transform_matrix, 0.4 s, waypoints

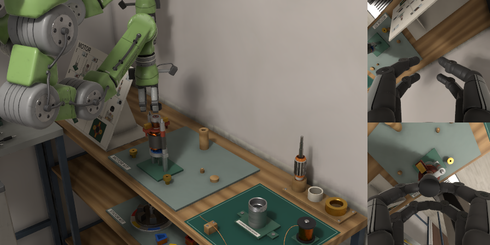R 426 -45 220, 1 0 -100, -56 -83 -1, 29, tips 18 -21 131, 18 24 130, -18 5 130, -18 -5 130. L 605 224 336, 0 -1 -100, 58 81 0, 33, tips 18 25 146, 18 -24 146, -18 -25 147, -18 24 147. Base. Camera -329 -1300 927, 51 73 -46, 81 -59 -5
right matrix: 0.825 -0.565 0.013 0.426 -0.565 -0.825 0.001 -0.045 0.010 -0.008 -1.000 0.220; gripper: 0.029; thumb: 0.018 -0.021 0.131; index: 0.018 0.024 0.130; middle: -0.018 0.005 0.130; ring: -0.018 -0.005 0.130
left matrix: -0.813 0.583 0.004 0.605 0.583 0.813 -0.005 0.224 -0.007 -0.002 -1.000 0.336; gripper: 0.033; thumb: 0.018 0.025 0.146; index: 0.018 -0.024 0.146; middle: -0.018 -0.025 0.147; ring: -0.018 0.024 0.147
base: 0.000 0.000 0.000

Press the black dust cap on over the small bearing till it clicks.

right matrix: 0.819 -0.574 -0.001 0.423 -0.574 -0.819 0.002 -0.043 -0.003 -0.001 -1.000 0.209; gripper: 0.014; thumb: 0.018 -0.005 0.123; index: 0.018 0.002 0.119; middle: -0.018 -0.014 0.116; ring: -0.018 0.015 0.116
left matrix: -0.813 0.582 0.004 0.607 0.582 0.813 -0.006 0.224 -0.006 -0.003 -1.000 0.335; index: 0.018 -0.025 0.146; middle: -0.018 -0.024 0.147; ring: -0.018 0.024 0.146
